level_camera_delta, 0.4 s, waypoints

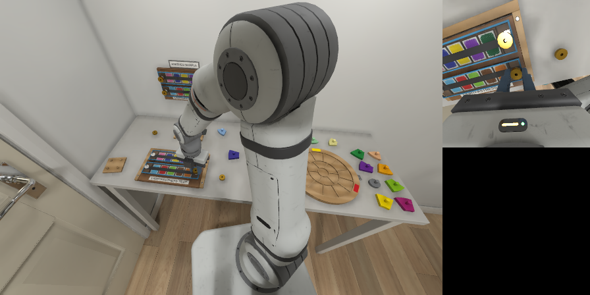R -105 574 378, 0 100 1, 95 1 -32, 24. Base. Camera 1444, 0 75 66, 100 0 0

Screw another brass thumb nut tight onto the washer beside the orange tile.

R500500500499604501490
